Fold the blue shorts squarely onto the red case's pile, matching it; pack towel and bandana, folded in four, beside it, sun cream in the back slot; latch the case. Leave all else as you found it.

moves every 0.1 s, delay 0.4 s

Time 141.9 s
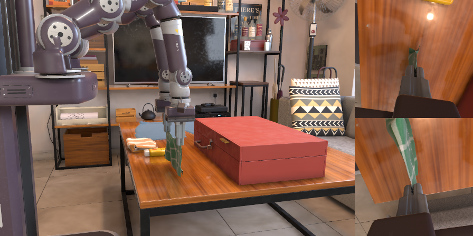C510 R501564500500600500597500522002e480441490 L489564550501600500597499523002e466441550

hold
hold
hold
hold
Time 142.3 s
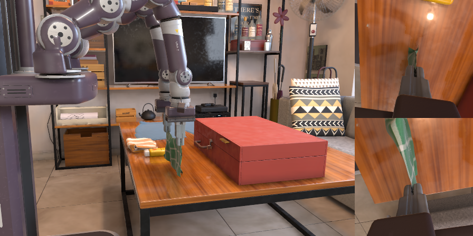C510 R501564500500600500597500522002e480441490 L489564551501600500597499523002e466441550

R503503500 L504503500
R508507500 L508507500
R511508500 L510508500
R509509499 L509508500
R502509499501500498500 L503509500500500498500
R496509499502500497500 L497509499500500496500
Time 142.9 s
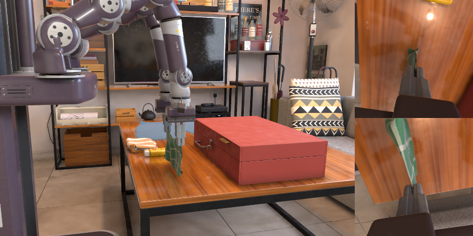C510 R501565500500600500597500522002e481442490 L489565551500600500597500523002e467442550

R494509499502500497500 L493510498500500496500
R493510498502500496500 L493510498500500496500
R490511497502500495500 L490511497500500495500
R487510497503500494500 L486511497500500493500
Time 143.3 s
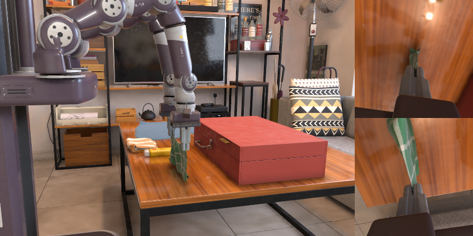C510 R505569500501600500597499522002e483446490 L493569551501600500597499523002e469446550

R484510496503500493500 L485510497500500492500
R484510496504500493500 L484510496500500492500
R485510496504500493500 L484510496500500493500
R485510496504500494500 L485511496500500493500
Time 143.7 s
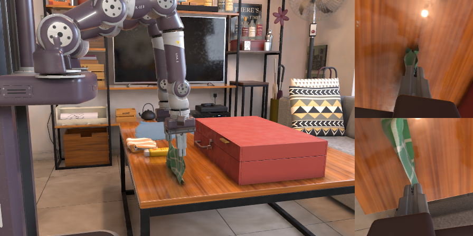C510 R502574499506600503597493522002e484449491 L490574550507600500597493523002e470449550

R485511496503499495500 L486511496499500493500
R486512497503500495500 L486511497499500493500
R486511497503500494500 L485511497500500494500
R485511496503500494500 L485511496500500494500
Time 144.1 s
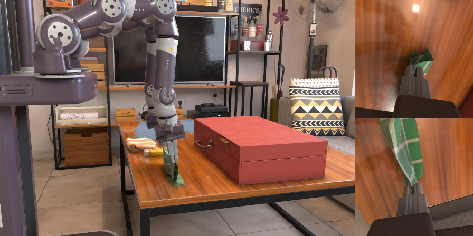C510 R495579497517598509596482521002e483453492 L483579548519598500596482523002e470453548

R485511496504500494500 L486511496499500493500
R486511496504500494500 L485511497499500493500
R486510496504500494500 L486510497499500493500
R485509496504500494500 L486510496499500493500
